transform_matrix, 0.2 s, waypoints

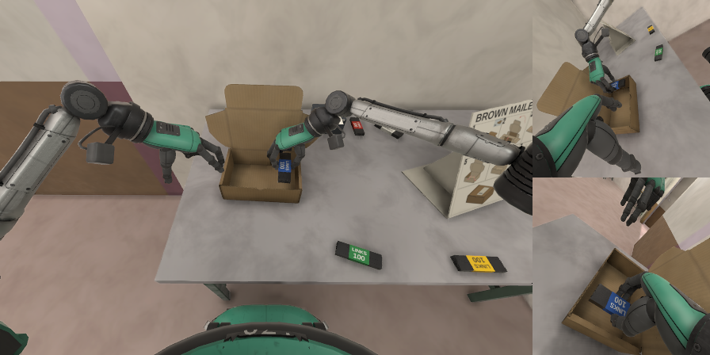R 519 -57 879, -1 3 -100, 8 100 3, 31, tips 15 26 124, 23 71 125, 7 71 125, -10 43 56, -22 42 51. L 419 166 964, 0 0 -100, -34 94 0, 96, tips 15 12 123, 24 -106 124, 6 -107 125, -10 -40 66, -22 -39 60. Base. Head 0 46. Camera 123 0 1317, 62 0 -78, 0 -100 0
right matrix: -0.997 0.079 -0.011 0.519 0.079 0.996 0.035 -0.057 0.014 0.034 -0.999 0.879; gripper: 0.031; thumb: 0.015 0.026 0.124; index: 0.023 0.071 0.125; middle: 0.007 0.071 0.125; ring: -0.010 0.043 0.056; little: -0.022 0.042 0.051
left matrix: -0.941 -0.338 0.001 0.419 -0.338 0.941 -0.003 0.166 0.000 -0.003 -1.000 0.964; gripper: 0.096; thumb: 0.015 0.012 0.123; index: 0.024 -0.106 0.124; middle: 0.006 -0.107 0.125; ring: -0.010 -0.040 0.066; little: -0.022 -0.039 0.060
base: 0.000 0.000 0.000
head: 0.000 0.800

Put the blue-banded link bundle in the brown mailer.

right matrix: -0.998 0.064 -0.004 0.526 0.064 0.997 0.043 -0.049 0.007 0.043 -0.999 0.842; gripper: 0.016; thumb: 0.018 0.058 0.112; index: 0.022 0.055 0.120; middle: 0.006 0.056 0.119
left matrix: -0.941 -0.339 0.001 0.418 -0.339 0.941 -0.003 0.166 0.000 -0.004 -1.000 0.964; little: -0.021 -0.039 0.060
